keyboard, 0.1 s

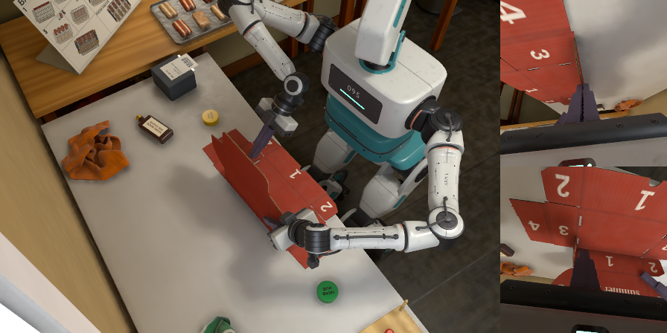R -32 1298 895, -49 79 -37, 60 0 -80, 0. L 11 1313 676, -44 70 57, -80 -1 -60, 2. Base. Camera 1388, -3 84 55, 100 3 0

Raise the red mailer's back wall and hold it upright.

R> d15 f1 w5 i2 l4 L> x2
